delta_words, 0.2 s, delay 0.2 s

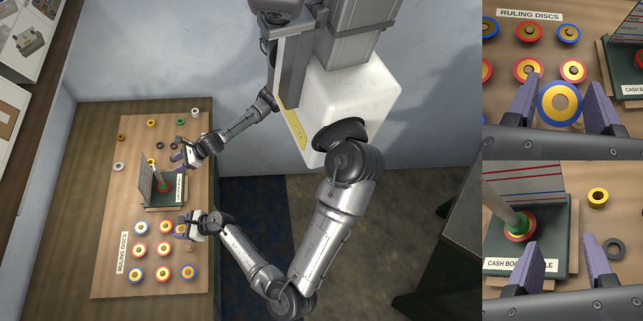R -258 1131 656, -83 53 -17, -20 0 98, 46. L -217 1103 382, -84 53 10, 12 0 99, 52. Base. Camera 2068, 0 86 51, 100 1 0

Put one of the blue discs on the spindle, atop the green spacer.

R right 13 up 7 away 100 cw 14 open 4 L left 30 up 54 away 59 cw 1 close 5 B500500500
